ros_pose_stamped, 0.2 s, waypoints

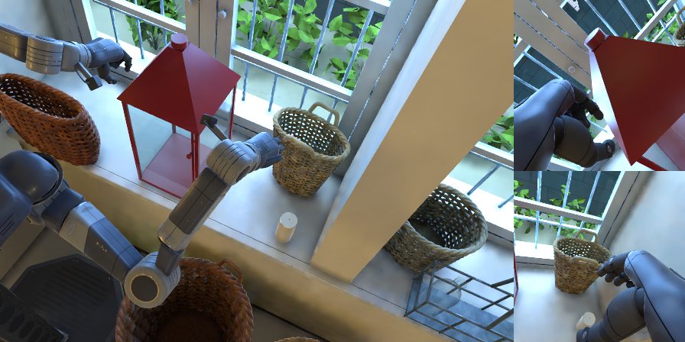R 405 -565 533, 24 19 -95, 89 -44 13, 79, tips 15 0 125, 21 94 126, 4 94 125, -12 95 122, -27 94 107. L 461 -156 554, 29 1 -96, -92 27 -28, 18, tips 15 -24 124, 16 -70 125, 6 -44 74, -10 -40 66, -22 -39 60. Camera -173 -733 1376, 54 14 -83, 41 -91 11
right_pose: {position: {x: 0.4054, y: -0.5645, z: 0.5325}, orientation: {x: -0.834, y: -0.529, z: -0.155, w: 0.018}}
right_gripper: {position: 0.0789}
right_thumb: {thumb_x: 0.0150, thumb_y: 0.0002, thumb_z: 0.1248}
right_index: {index_x: 0.0211, index_y: 0.0945, index_z: 0.1259}
right_middle: {middle_x: 0.0040, middle_y: 0.0938, middle_z: 0.1253}
right_ring: {ring_x: -0.0124, ring_y: 0.0948, ring_z: 0.1216}
right_little: {little_x: -0.0274, little_y: 0.0942, little_z: 0.1072}
left_pose: {position: {x: 0.4610, y: -0.1563, z: 0.5541}, orientation: {x: -0.598, y: 0.788, z: -0.086, w: 0.121}}
left_gripper: {position: 0.0181}
left_thumb: {thumb_x: 0.0151, thumb_y: -0.0239, thumb_z: 0.1245}
left_index: {index_x: 0.0157, index_y: -0.0703, index_z: 0.1254}
left_middle: {middle_x: 0.0060, middle_y: -0.0436, middle_z: 0.0745}
left_ring: {ring_x: -0.0102, ring_y: -0.0403, ring_z: 0.0661}
left_little: {little_x: -0.0217, little_y: -0.0388, little_z: 0.0600}

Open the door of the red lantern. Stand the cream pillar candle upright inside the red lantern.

right_pose: {position: {x: 0.4137, y: -0.5913, z: 0.5199}, orientation: {x: -0.860, y: -0.468, z: -0.202, w: 0.018}}
right_gripper: {position: 0.0800}
right_thumb: {thumb_x: 0.0151, thumb_y: -0.0012, thumb_z: 0.1248}
right_index: {index_x: 0.0210, index_y: 0.0947, index_z: 0.1260}
right_middle: {middle_x: 0.0040, middle_y: 0.0941, middle_z: 0.1253}
right_ring: {ring_x: -0.0125, ring_y: 0.0946, ring_z: 0.1217}
right_little: {little_x: -0.0274, little_y: 0.0952, little_z: 0.1072}
left_pose: {position: {x: 0.4518, y: -0.1857, z: 0.5600}, orientation: {x: -0.557, y: 0.806, z: -0.116, w: 0.162}}
left_gripper: {position: 0.0139}
left_thumb: {thumb_x: 0.0151, thumb_y: -0.0269, thumb_z: 0.1235}
left_index: {index_x: 0.0157, index_y: -0.0663, index_z: 0.1244}
left_middle: {middle_x: 0.0058, middle_y: -0.0428, middle_z: 0.0751}
left_ring: {ring_x: -0.0102, ring_y: -0.0404, ring_z: 0.0659}
left_little: {little_x: -0.0214, little_y: -0.0388, little_z: 0.0600}
